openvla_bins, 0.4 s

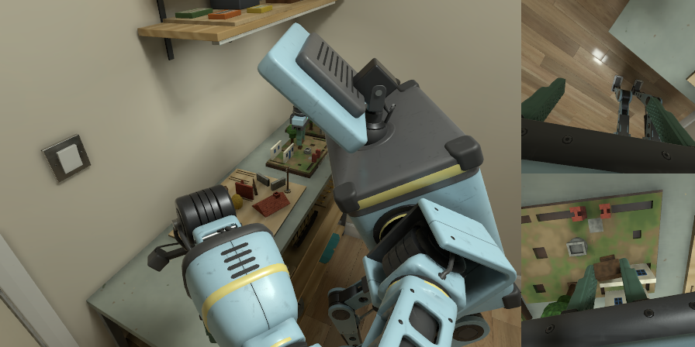R 170 -141 1330, 4 83 55, -39 52 -76, 31. L -67 230 555, 5 83 55, 9 -56 83, 110. Base. Camera 741, -4 -83 -56

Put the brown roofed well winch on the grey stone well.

155 124 159 128 146 139 41 128 128 128 128 128 128 255 128 128 128
